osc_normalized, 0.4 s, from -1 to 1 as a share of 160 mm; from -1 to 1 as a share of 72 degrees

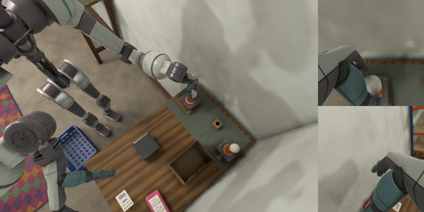R 661 -308 538, 76 19 -62, 7 -97 -21, 119, tips 21 -14 152, 30 130 154, 6 130 155. L 730 331 146, 35 -25 -90, -2 -96 27, 35, tips 22 -20 154, 21 -96 155, 9 -55 92. Base. Camera 779 -163 1083, -18 31 -93, 87 50 0

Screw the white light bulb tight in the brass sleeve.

[0.000, 0.000, 0.000, 0.000, 0.000, 0.000, -1.00, 0.000, 0.000, 0.000, 0.000, 0.000, 0.000, 0.000, 0.000, 0.000, -0.003, 0.003, 0.003, 0.004, -0.010, 0.025, 0.41, 0.000, 0.000, 0.000, 0.000, 0.000, 0.000, 0.000, 0.000, 0.000, 0.000, 0.000, 0.000]
